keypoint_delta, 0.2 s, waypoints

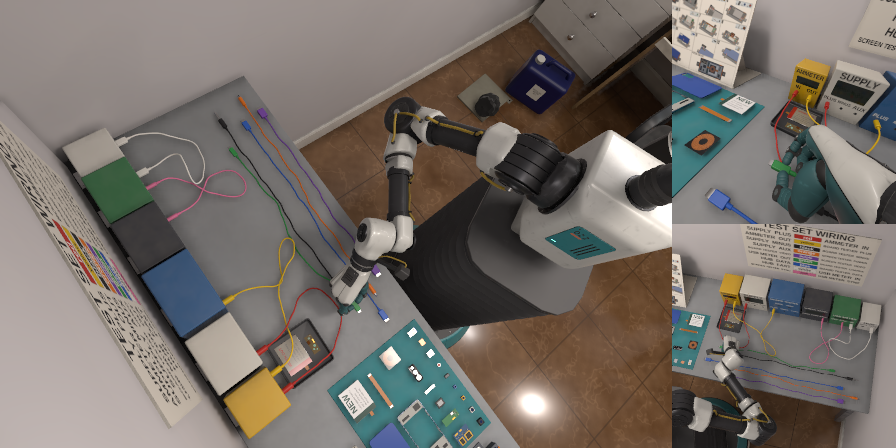R 248 1066 122, 29 91 -31, -74 0 -68, 2, tips 18 34 106, 18 58 108, 6 45 63, -10 42 56, -22 41 51. Base. Camera 1118, 18 94 30, 98 -18 0

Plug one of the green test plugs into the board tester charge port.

R453471518474501474475501489t502516491i504483489m500500500r500501499l500501500 B500500500
